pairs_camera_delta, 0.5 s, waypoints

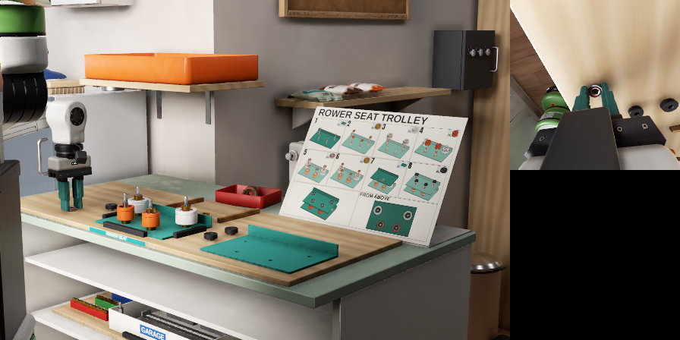R -460 86 1943, 0 98 17, 74 -12 66, 25. Base. Camera 449, 0 -98 -17

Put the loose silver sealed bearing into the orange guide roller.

position x=+4 y=-61 z=-14 rotation rx=+0.0 ry=+0.0 rz=-0.1 grip=-11
